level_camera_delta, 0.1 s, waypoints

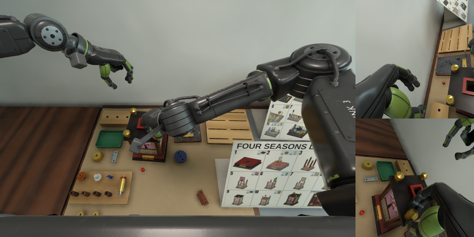R -79 468 259, 0 100 0, -65 0 76, 18, tips 15 29 124, 23 63 125, 6 62 126, -10 42 56, -22 42 51. L -195 362 404, 1 100 1, -77 2 -64, 37, tips 15 -21 124, 24 -73 126, 6 -72 125, -10 -41 66, -21 -39 60. Base. Head 0 55. Camera 686, 0 82 57, 100 0 0

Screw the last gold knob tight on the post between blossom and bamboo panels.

R500500499500578500486t503512497i499493498m500494498r500500500l500500500 L500502500500500500500t500500500i500500500m499499500r500500500l500500500 B500500500 E499499
